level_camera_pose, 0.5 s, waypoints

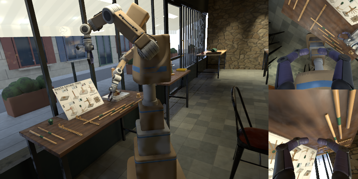R -285 513 1431, -39 86 -32, 39 -16 -91, 22, tips 0 -20 130, 0 19 130. L -312 124 1131, 0 100 0, -5 0 100, 22, tips 0 20 130, 0 -19 130. Base. Camera 582, -2 28 96, 100 8 0
R429628608461586468539484409022t500500500i500500500 L422531533500600500495500600022t500500500i500500500 B500500500

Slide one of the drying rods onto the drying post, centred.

R420636572489583445581474447021t500501500 Lt500500499
